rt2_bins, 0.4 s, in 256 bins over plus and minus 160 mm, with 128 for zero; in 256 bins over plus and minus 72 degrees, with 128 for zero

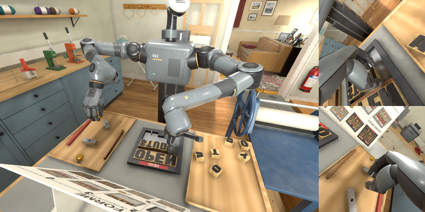R 505 -232 112, -1 0 -100, 100 9 -1, 18, tips 17 29 124, 25 64 124, 6 64 124, -13 40 67. L 507 130 36, 14 -18 -97, 98 12 12, 37, tips 17 -20 124, 26 -74 125, 6 -73 124, -14 -43 57. Base. Camera 945 201 538, -80 -23 -55, -29 96 2

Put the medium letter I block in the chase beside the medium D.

0 128 128 128 128 128 128 208 128 128 128 128 128 128 128 128 128 128 128 128 128 128 129 128 128 128 151 127 135 129 128 124 128 128 124 129 128 128 128 128 128 128
